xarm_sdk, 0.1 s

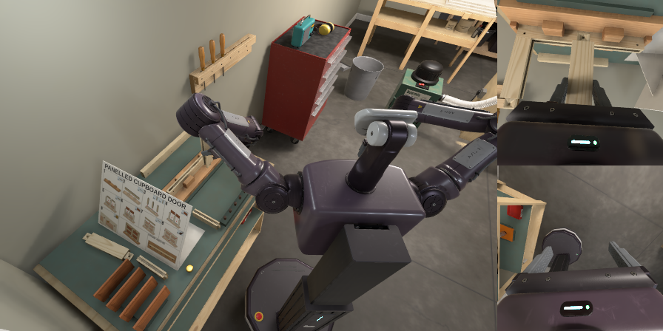R 430 -276 230, 0 0 -100, 0 -100 0, 110. L 424 463 231, 38 66 -64, -87 50 0, 45. Base. Camera -352 324 1050, 65 -4 -76, 0 -100 5
right.set_servo_cartesian([430.3, -276.4, 230.1, -180.0, 0.1, 0.0])
right.set_gripper_position(850)
left.set_servo_cartesian([424.0, 462.7, 230.9, -179.9, 50.0, -119.9])
left.set_gripper_position(345)
base.move(0.0, 0.0, 0.0)

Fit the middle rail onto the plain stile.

right.set_servo_cartesian([430.2, -276.4, 230.2, -179.9, 0.1, 0.0])
left.set_servo_cartesian([431.1, 475.5, 228.2, -179.9, 50.0, -119.9])
left.set_gripper_position(269)
base.move(0.1, 0.0, 0.0)
